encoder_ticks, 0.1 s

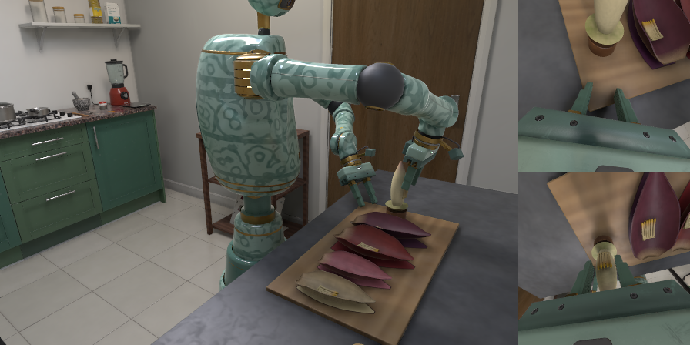R joints 93 35 -108 88 -100 86 59, 460 -165 129, -20 14 -97, -58 -82 0, 39. L joints 62 20 -105 107 35 -55 68, 365 -71 27, 34 -55 -76, -85 -53 0, 40. Torso joints 416. Base. Camera 177 -1156 512, -14 93 -34, 99 13 -4
3105,2444,818,3054,905,3023,2723,39,2749,2274,857,3262,2444,1421,2821,40,416,0,0,2048

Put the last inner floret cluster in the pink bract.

3099,2443,817,3054,903,3017,2726,39,2748,2272,854,3254,2448,1427,2819,40,415,0,0,2048
